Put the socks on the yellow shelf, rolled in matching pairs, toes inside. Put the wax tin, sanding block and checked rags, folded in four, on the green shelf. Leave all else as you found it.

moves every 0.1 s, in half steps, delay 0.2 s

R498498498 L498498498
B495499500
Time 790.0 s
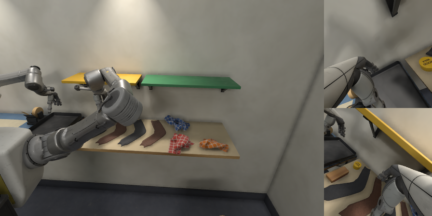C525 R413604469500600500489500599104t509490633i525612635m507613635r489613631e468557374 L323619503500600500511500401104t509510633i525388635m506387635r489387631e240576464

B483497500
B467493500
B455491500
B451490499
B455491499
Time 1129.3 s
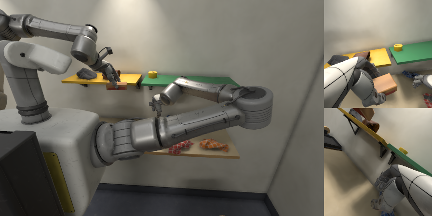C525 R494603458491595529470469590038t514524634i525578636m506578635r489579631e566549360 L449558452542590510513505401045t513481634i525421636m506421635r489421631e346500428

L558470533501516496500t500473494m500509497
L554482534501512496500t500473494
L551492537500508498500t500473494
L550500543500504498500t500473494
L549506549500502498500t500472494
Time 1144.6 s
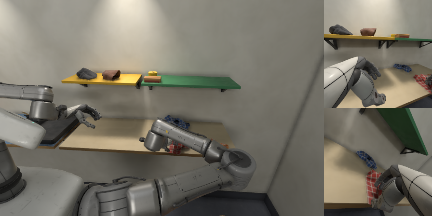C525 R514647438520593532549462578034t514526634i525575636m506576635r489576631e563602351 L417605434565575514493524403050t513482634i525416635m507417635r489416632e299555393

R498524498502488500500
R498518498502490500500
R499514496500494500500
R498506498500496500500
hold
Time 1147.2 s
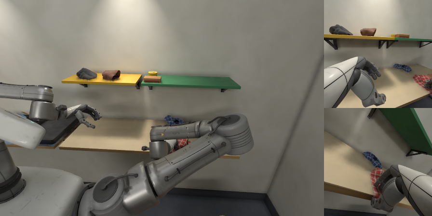C525 R514654438517592536540460582033t514526634i525575636m506576635r489576631e553566358 L417605434565575514493524403050t513482634i525416635m507417635r489416632e299555393

R498500498500500498500t501503500i500495500m500498501r500497500e468462528
R497500495505500497500t501505500i500494500m500496501r500495500
R496500491509502496500t501505500i500493499r500495500
R496502491511502494500t501505500i500494499m500494500r500495500
R496502491511500494500t501505500m500494499r500496500
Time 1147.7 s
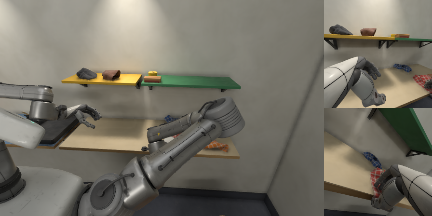C525 R514654438519590539539457581028t515529634i525572636m506574636r489573631e547560363 L417605434565575514493524403050t513482634i525416635m507417635r489416632e299555393

R496502491509500494500t501511497i499493498m500496498r500494500
R486510491509500496500t502524492i498485496m500492497r500493500e472494547
R483510492509500496500t503528489i498483494m500492497e404446594
R493500494507500495500t502522491i498485495e377426597
R502498502503502495500t500512496i499489497m500495499e418456560
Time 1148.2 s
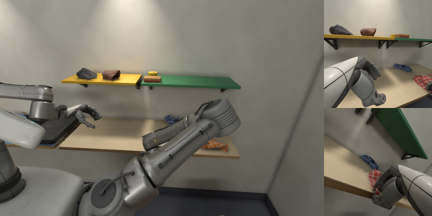C525 R512654436523585548538447576012t517539632i525567635m506569634r489565632e539556374 L418605434565575514493524403050t513482634i525416635m507417635r489416632e299555393

Rt499502500i499495499m500500501r500498500e468488524
R504502503t498498501i500499500m500501501
Rt499497502r500497500
R502504502500500500500t499497501
Rt499499501i500500501
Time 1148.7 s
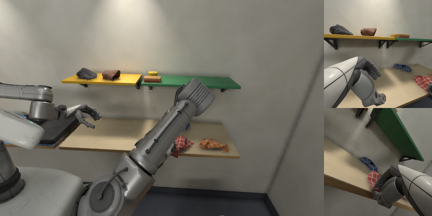C525 R512653435525583550537444575003t518543631i524561634m506564634r489562632e529550380 L417605434565575514493524403050t513482634i525416635m507417635r489416632e299555393

Rt499500500i500501501
Rt499499501
Rm500500501
Rt499498501i500501501
Rr500499500
hold
Rr500498500
Rt500505498i500497499m500498499
R500500500495500503500t501509497i500495498m500497499
R500500500491498504500t500507498i500496499e515494479
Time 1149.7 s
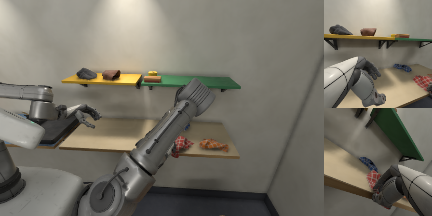C525 R512653436525583550537444574009t517538634i524562635m506564635r489559632e529550380 L417605434565575514493524403050t513482634i525416635m507417635r489416632e299555393

R500498500489498506500t500504499m500499500e520494472
R498496500489500506500t500504499e520496472
R498496502489500506500t500503499
R498496502489500506500t500503499e518498475
R498494500491500506500t500503499
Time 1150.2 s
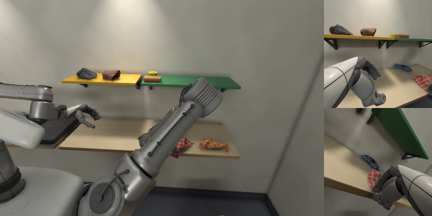C525 R512653435521588542539453579004t517541633i524560635m506563635r489558632e533547373 L417605434565575514493524403050t513482634i525416635m507417635r489416632e299555393

R498494500491500506500e515502479
Rt500503500
R498496500t500502500
Rt500503500i500498500m500499500r500499500
Rt500505498i500497499m500498499
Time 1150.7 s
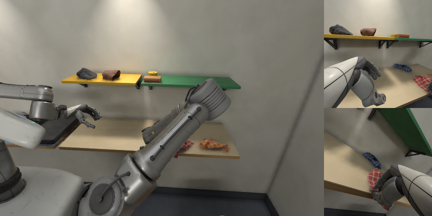C525 R512652436518591536540460582002t517542633i524559634m506562635r489558632e536547368 L417605434565575514493524403050t513482634i525416635m507417635r489416632e299555393

R500496500t500506498i499496499
R502486502498498502500t500507497i499495498m500497499r500499500e507500485
R503476505496498501500t500508497e519498467
R503466505493498503500t500509497i499494498e526500454
R505458507493498503500t501510497m500497499e529502449
R504452509495496503500t501512496i499494498e530504447
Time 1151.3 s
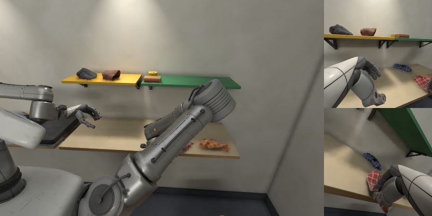C525 R512648437516593534540463584001t517543633i524558634m506561634r489556632e540547362 L417605434565575514493524403050t513482634i525416635m507417635r489416632e299555393

R502450511497494504500t501512496i499493497e529508451
R499446512t501512496m500496499r500499500e526512456
R499442512500496500500t501512496e524516462
R499436514500494500500t501512495e524520464
R497430516500494500500t501513495i499492497e523522468
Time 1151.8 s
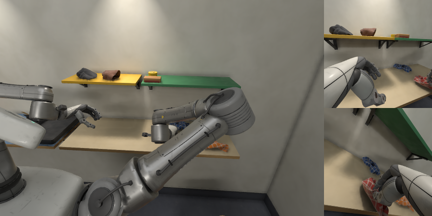C525 R513635440514594531537466586000t517543633i525558635m506561635r489556632e548549348 L417605434565575514493524403050t513482634i525416635m507417635r489416632e299555393

R495428515500494500500t501513495e519524475
R495426515500494500500t501513495e516522481
R493424513502494500500t501512495e512512484
R492428509502494500500t501512495
R489428504502494500500t501512495
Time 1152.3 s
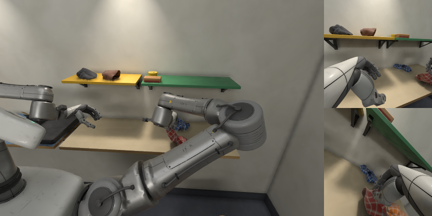C525 R512616444512594532533466588000t517543633i525558635m507561635r489555632e553554341 L417605434565575514493524403050t513482634i525416635m507417635r489416632e299555393

R486430499502492500500t501513495
R480430496502492502500t501513495
R477432495502492502500t501513495
R472430496504492503500t501512495
R468432495505492505500t501512495
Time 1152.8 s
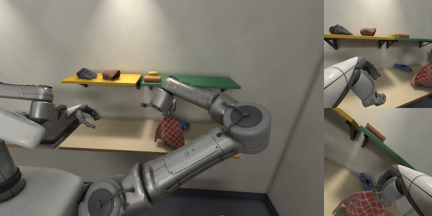C525 R508598445509594534527465590000t517543633i525558635m507561635r489555632e553553337 L417605434565575514493524403050t513482634i525416635m507417635r489416632e299554393

R464432495505492505500t501512495e491482496
R463436492505490505500t501512496e488480498
R463440492503490505500t501512496
R462446494503490505500t501512496
R458452493503488507500t501512496
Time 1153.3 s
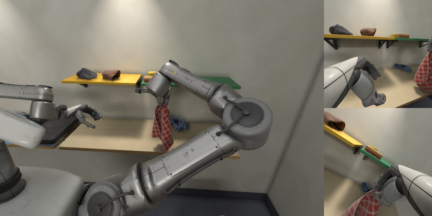C525 R499581444502593538521463590000t518544633i525558635m507561635r489555632e551549336 L417605434565575514493524403050t513482634i525416635m507417635r489416632e299555393

R453452492503488507500t501512496
R447454489501486506500t501512496
R441456488501486506500t501512495
R441458488501486506500t501512495r500499500
R447464489501488506500t501512495
